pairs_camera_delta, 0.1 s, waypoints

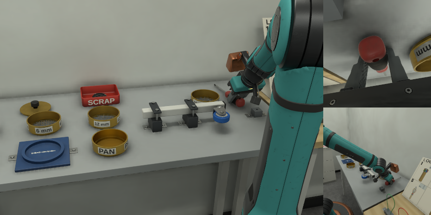R 262 -32 1292, -22 48 85, -94 14 -32, 32. Camera 576, 2 -89 -46

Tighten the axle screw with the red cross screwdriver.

position x=+2 y=-23 z=-14 rotation rx=+0.2 ry=+0.0 rz=+0.0 grip=-10
